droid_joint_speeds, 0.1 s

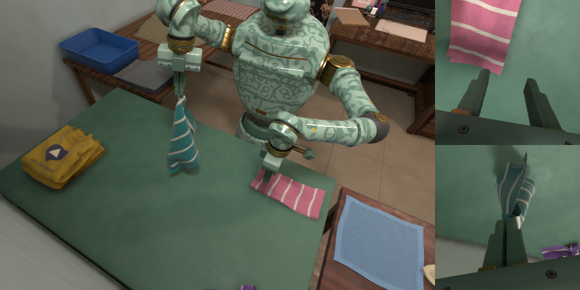R joints 141 20 -94 65 -119 130 151, 612 -140 1115, 18 -1 -98, -47 88 -9, 2. L joints 109 34 -80 88 135 -125 8, 592 180 902, 0 0 -100, 100 0 0, 44. Torso joints 168. Base. Camera 1053 218 1541, -57 -29 -77, -49 87 3

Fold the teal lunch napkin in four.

[-0.18, 0.10, 0.08, 0.28, -0.03, -0.16, 0.27, 0.95, 0.00, 0.01, 0.00, 0.01, 0.00, 0.00, 0.00, 0.60, 0.000, 0.000, 0.000, 0.00]
